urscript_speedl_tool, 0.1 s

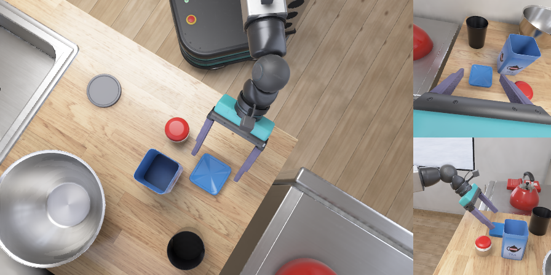R 24 858 56, -37 71 -60, -85 0 53, 108. Camera 1842, 0 99 14, 100 0 0

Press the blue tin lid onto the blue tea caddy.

speedl(in_tool([-0.010, 0.003, 0.055, 0.00, 0.00, 0.00]), a=5)
rq_move(40)
